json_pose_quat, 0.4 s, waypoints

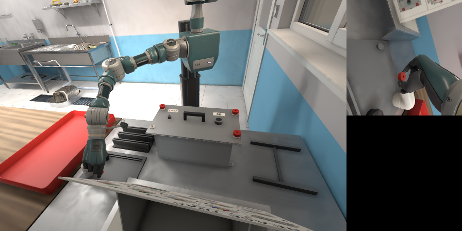R 546 -623 59, 3 -34 -94, 100 5 2, 11, tips 15 27 124, 15 63 126, 7 44 66, -10 41 58, -22 40 53. Base. Camera 1012 -395 587, -80 17 -58, 26 96 -9
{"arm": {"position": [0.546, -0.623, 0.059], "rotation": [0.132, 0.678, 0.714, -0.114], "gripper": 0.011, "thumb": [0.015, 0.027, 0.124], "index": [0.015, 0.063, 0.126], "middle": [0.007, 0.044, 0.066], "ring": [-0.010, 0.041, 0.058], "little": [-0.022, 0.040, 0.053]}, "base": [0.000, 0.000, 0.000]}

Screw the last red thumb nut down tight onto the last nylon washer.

{"arm": {"position": [0.530, -0.571, 0.141], "rotation": [0.146, 0.580, 0.796, -0.096], "gripper": 0.000, "thumb": [0.017, 0.041, 0.121], "index": [0.017, 0.049, 0.122], "middle": [0.007, 0.045, 0.063], "ring": [-0.010, 0.041, 0.057], "little": [-0.022, 0.042, 0.051]}}
